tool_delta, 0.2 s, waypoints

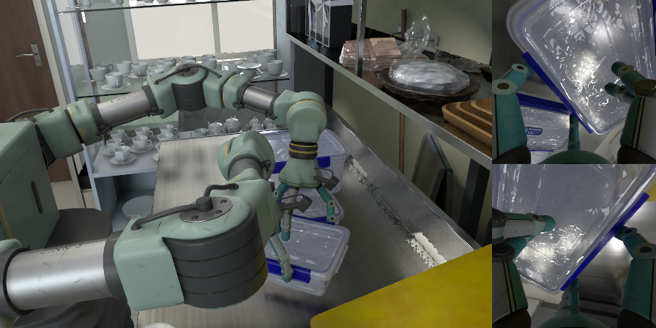R 7 514 666, 9 97 21, -43 23 -87, 124, tips 0 -70 147, 61 35 146, -60 35 146. L 84 512 763, -10 97 -21, -42 -24 -87, 124, tips 0 70 147, 60 -35 147, -61 -35 147. Base. Camera 645, -2 43 90, 100 5 0

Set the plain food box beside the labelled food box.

R553478526501492462485i498491501m502494501 L514474516499508463485t500500500i498507501m503509501 B500499500
